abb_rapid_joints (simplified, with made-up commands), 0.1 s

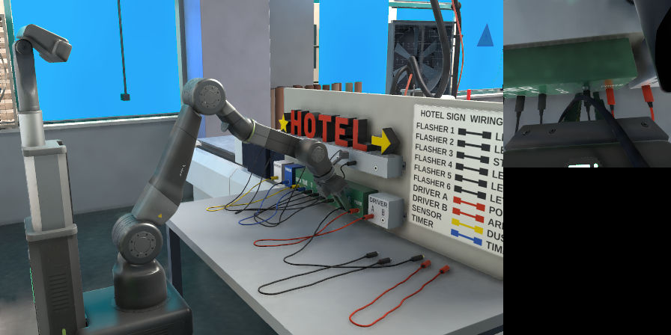R joints 0 36 76 1 33 -1, 714 -69 929, 57 0 -82, 0 -100 0, 21. Torso joints 337. Base. Camera -210 -1261 1383, 44 87 -21, 89 -45 -2
MoveAbsJ [0.5,35.9,76.1,0.5,33.4,-0.6], v10, fine, tool0;
g_MoveTo 21.5;
Set_torso [337.4];
Set_base [0.0,0.0,0.0];

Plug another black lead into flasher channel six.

MoveAbsJ [0.5,35.2,76.6,0.5,33.6,-0.6], v30, fine, tool0;
Set_base [0.2,0.0,0.0];
